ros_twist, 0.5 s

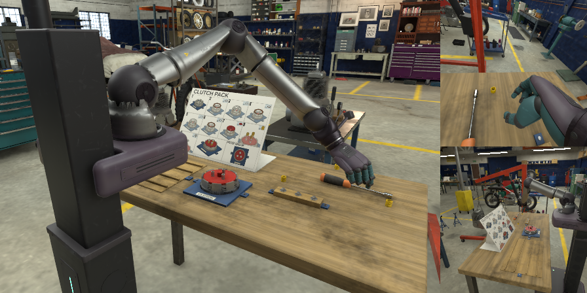R 542 -422 71, 34 -19 -92, -43 -90 4, 22, tips 16 19 124, 15 69 125, 6 43 74, -10 40 65, -22 39 59. Base. Camera -372 -612 489, 73 59 -34, 63 -78 0

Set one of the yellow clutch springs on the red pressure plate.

twist: {linear: {x: 0.019, y: -0.093, z: -0.028}, angular: {x: 0.02, y: -0.07, z: -0.01}}
gripper: {position: 0.019}
thumb: {thumb_x: -0.002, thumb_y: -0.005, thumb_z: 0.001}
index: {index_x: -0.004, index_y: 0.019, index_z: 0.002}
middle: {middle_x: 0.000, middle_y: 0.000, middle_z: 0.004}
ring: {ring_x: 0.000, ring_y: 0.000, ring_z: 0.003}
little: {little_x: 0.000, little_y: -0.001, little_z: 0.004}
cmd_vel: {linear: {x: 0.000, y: 0.000}, angular: {z: 0.000}}
